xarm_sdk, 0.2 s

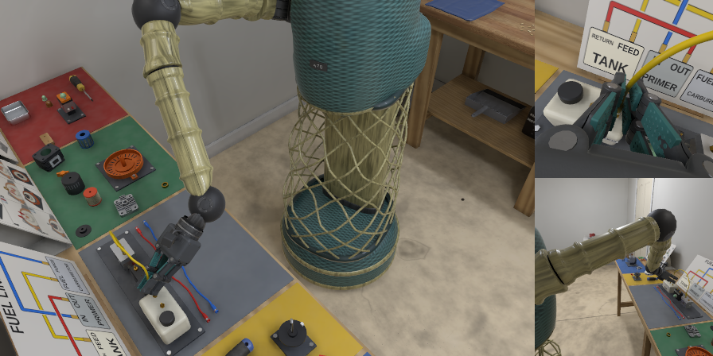R 994 7 116, 85 -16 -50, -19 -98 0, 8. Camera 1274 617 1039, -55 -44 -71, -56 82 -8
arm.set_servo_cartesian([993.5, 6.7, 116.4, -179.9, -59.9, -11.0])
arm.set_gripper_position(60)

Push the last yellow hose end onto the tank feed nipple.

arm.set_servo_cartesian([994.7, 6.2, 105.2, -180.1, -59.6, -10.7])
arm.set_gripper_position(0)
